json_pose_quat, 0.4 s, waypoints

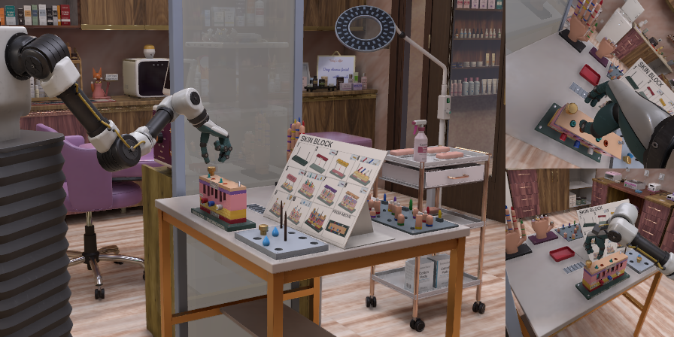R 538 -406 189, 0 0 -100, 83 -55 0, 37, tips 15 20 124, 23 72 126, 6 72 125, -10 40 65, -22 39 58. Base. Camera -1438 -1453 588, 89 41 -19, 42 -91 0
{"arm": {"position": [0.538, -0.406, 0.189], "rotation": [0.001, -0.881, -0.472, -0.001], "gripper": 0.037, "thumb": [0.015, 0.020, 0.124], "index": [0.023, 0.072, 0.126], "middle": [0.006, 0.072, 0.125], "ring": [-0.010, 0.040, 0.065], "little": [-0.022, 0.039, 0.058]}, "base": [0.000, 0.000, 0.000]}

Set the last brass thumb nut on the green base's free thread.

{"arm": {"position": [0.439, -0.537, 0.157], "rotation": [0.003, -0.933, -0.359, 0.000], "gripper": 0.036, "thumb": [0.014, 0.020, 0.124], "middle": [0.007, 0.072, 0.125], "ring": [-0.010, 0.040, 0.067], "little": [-0.021, 0.039, 0.059]}}
